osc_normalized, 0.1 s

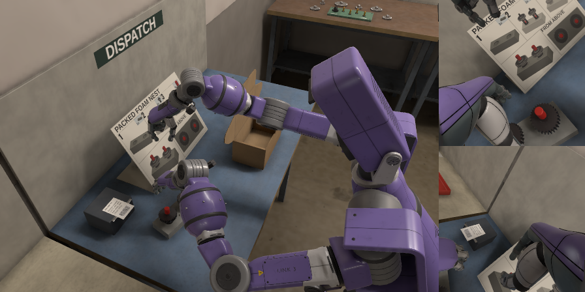R 697 -66 1128, 0 0 -100, 94 34 0, 16, tips 15 25 125, 15 69 125, 7 43 74, -10 40 66. L 624 34 979, 0 0 -100, -94 33 0, 96, tips 15 12 123, 21 -106 124, 4 -106 125, -12 -107 122. Base. Camera 254 659 1840, 24 -70 -67, -95 -33 0

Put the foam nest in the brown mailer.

[0.000, 0.000, 0.000, 0.000, 0.000, 0.000, 0.68, 0.000, 0.000, 0.000, 0.000, 0.000, 0.000, 0.000, 0.000, 0.000, 0.000, 0.000, 0.000, 0.002, -0.006, -0.081, 0.000, 0.000, 0.000, -1.00, 0.000, -0.029, 0.006, 0.000, 0.031, 0.006, 0.000, 0.032, 0.000, 0.004, 0.031, 0.001, 0.000, 0.000, 0.000]
